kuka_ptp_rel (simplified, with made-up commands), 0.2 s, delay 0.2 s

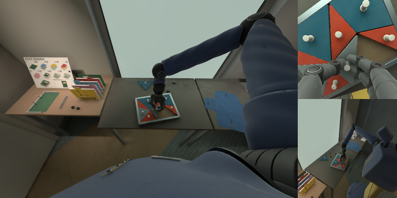R joints 97 32 -120 125 -65 -10 -60, 561 -125 65, 0 -1 -100, -50 -86 1, 3, tips 0 -15 177, 15 8 177, -15 13 179. Torso joints 740. Base. Camera 131 -13 767, 60 -6 -80, -11 -99 0

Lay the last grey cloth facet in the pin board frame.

PTP_REL {A1 -0.58, A2 -0.12, A3 -0.17, A4 -0.38, A5 0.22, A6 -0.51, A7 -0.27}
GRIP(0.0)
